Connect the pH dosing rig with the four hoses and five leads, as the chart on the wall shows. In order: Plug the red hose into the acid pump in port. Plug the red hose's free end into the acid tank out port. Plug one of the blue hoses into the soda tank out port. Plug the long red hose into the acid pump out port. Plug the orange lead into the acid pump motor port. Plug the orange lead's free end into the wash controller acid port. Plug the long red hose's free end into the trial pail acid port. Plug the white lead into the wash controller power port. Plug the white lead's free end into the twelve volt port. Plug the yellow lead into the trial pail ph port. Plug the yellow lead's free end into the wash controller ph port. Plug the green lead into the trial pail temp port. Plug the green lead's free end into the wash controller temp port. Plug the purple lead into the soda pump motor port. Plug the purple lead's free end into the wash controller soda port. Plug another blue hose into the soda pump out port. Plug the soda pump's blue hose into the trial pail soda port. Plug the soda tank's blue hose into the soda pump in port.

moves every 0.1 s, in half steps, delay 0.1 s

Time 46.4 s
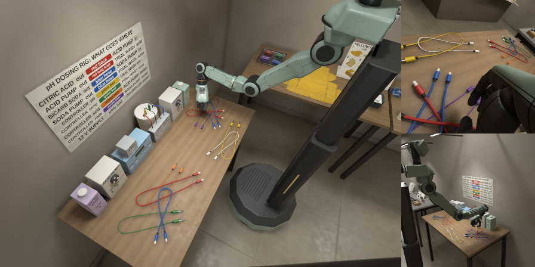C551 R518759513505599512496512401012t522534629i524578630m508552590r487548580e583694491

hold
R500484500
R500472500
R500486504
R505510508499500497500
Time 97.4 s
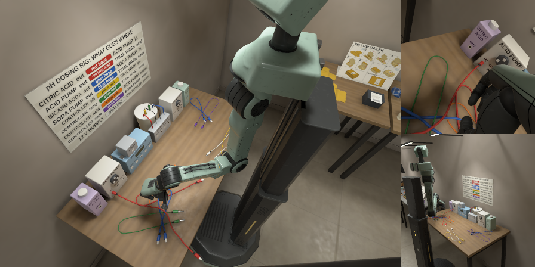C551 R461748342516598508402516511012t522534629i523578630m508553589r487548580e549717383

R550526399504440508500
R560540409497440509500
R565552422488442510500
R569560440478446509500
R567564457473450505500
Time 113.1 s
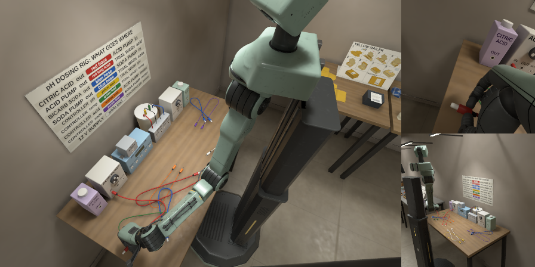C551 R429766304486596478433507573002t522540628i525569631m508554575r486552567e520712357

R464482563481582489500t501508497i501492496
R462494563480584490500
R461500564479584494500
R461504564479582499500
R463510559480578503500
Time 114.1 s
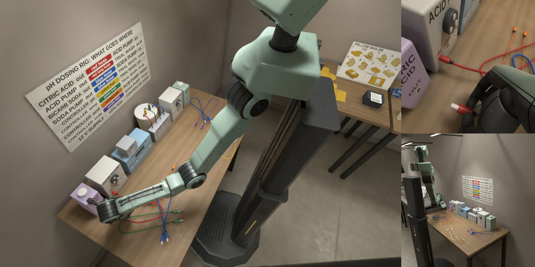C551 R409767333458588478548542577001t522541628i524568630m508554575r486552567e498704357

R492514504
hold
Rt502504498i501496498
Rt501503499i500497499
R499500502m500500501r500500501
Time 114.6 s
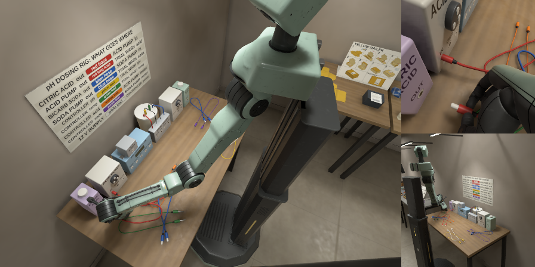C551 R408770333457588478548543576002t523540628i524568630m508554575r486552567e498704357

R486500508499500497500
R468500516498500495500m500499501
R458500521498498495500
R458502521497498497500
R468500518t501504498i501496497
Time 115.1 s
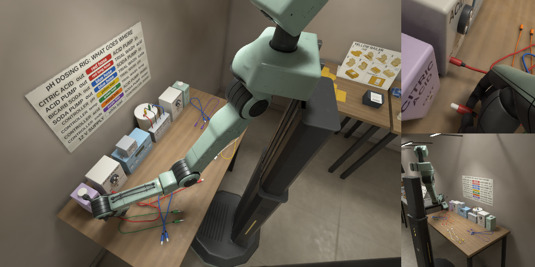C551 R402770336460589477549542576002t523540628i524569631m508554576r486552568e492700357

R475498514t501505498i501495497
R485498507500500500500t501503499i501497498
hold
hold
hold
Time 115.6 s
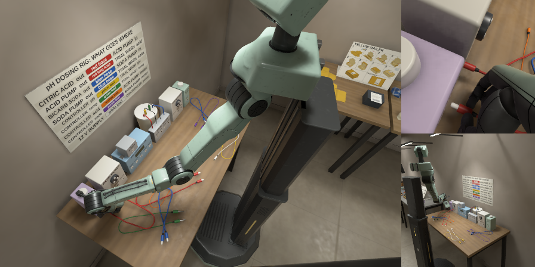C551 R396770339461589476549542576002t523540628i525569630m508554577r486552568e486697358

hold
hold
R497500501
R492500504
R487500506
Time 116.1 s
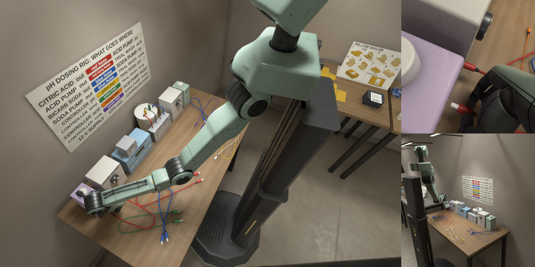C551 R396770339461589476549542576002t523540628i525569630m508554577r486552568e486697358

R485500507
R489500507
hold
Rt501504498i500496498
Rt501505498i500495498
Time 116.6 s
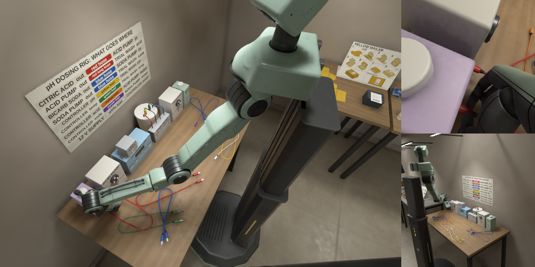C551 R394770340461589476549542576002t522540628i525569630m508554577r486552568e484695358

Rt502508497i501492497
Rt503514494i503487493m500500501r500499501
R497498503t503520489i504481488
R493498506m500501500
R487498506t504521489i503480488r500501499
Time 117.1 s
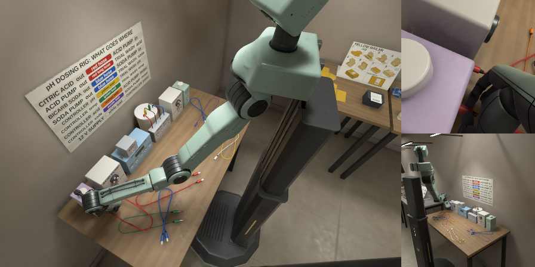C551 R393770341461589476549542576000t522542628i526568630m508554577r486551569e484695358

R483498506m500500499
R482496508
R482496508m500500499
R477494511
R472494511
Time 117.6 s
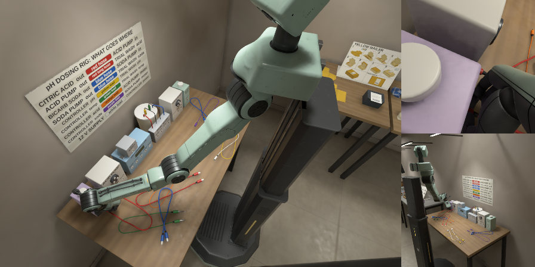C551 R392770341461589476549542576000t521542628i524568630m508554576r486552568e482693358

R468494512t504520489
R468494512
R470490512
hold
R476492508
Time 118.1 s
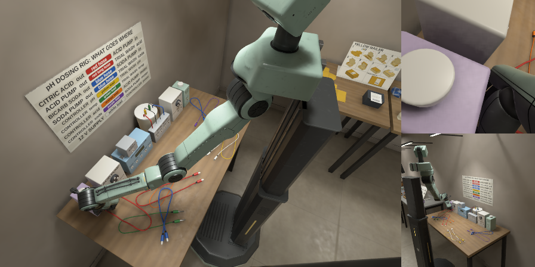C551 R389770342462589476550542576000t517543627i524569631m508554576r486552568e479691358

hold
hold
R490498503t504510496i502488494
R504502500t501500500i500499500
R507502498t500499500i500501500
R503502497
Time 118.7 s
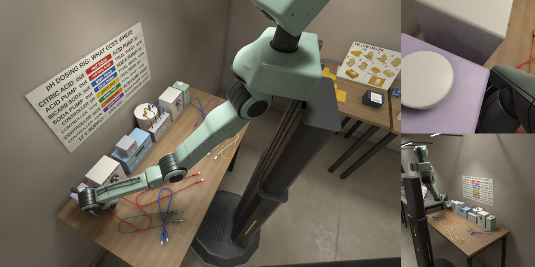C551 R390770343460589476549543576001t517542628i524569632m508554576r486552568e481693358

Rt500500499i500501499
Ri500501500
Rt499495500i499505500m500500501r500500501
Rt503491502i499510499m500499506r500498505
Rt505491501m500499507r500497508
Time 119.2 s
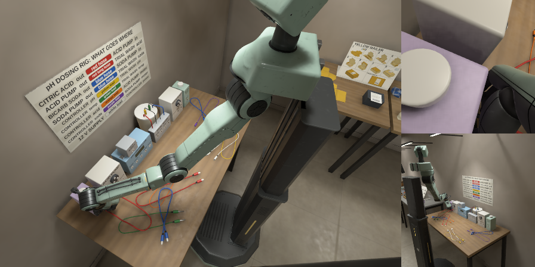C551 R390770342461589476549542576006t516538627i524573631m508554576r486552568e481693358

R500500500t505497501i500504500m500500507r500497508
Rt503501500i500499500m500500507r500499506
Rm500499506r500500504
hold
Rt500501500m500500502
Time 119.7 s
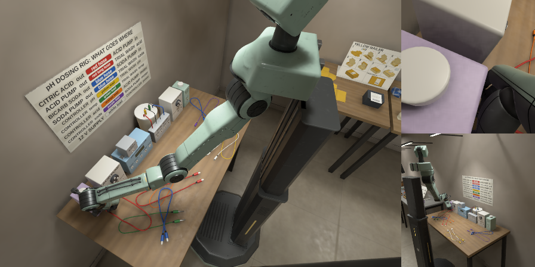C551 R390770342461589476549542576012t522534629i523578631m508553588r487549579e481693358

hold
R502498501
R510488502
R521476501
R537466499
R546460496
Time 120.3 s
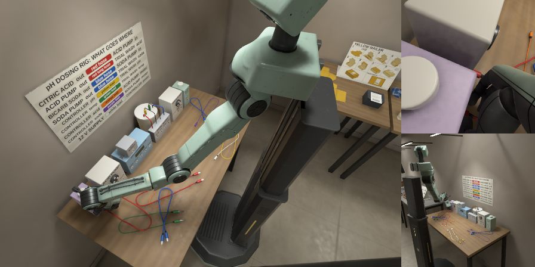C551 R395765342461589476549543576012t522535629i523578631m508553589r487549579e486697359

R544466495501498498500
R538474495501496498500
R539482493501482498500
R545488489500466496500
R561488486502448494500
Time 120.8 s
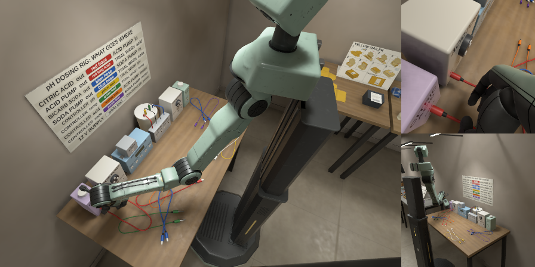C551 R407758340466589471539542582012t522535629i523578631m508553589r487549579e497704361

R575486483503432493500
R584484480505424491500
R588484477505420491500
R588486477507420492500
R588486477508418495500
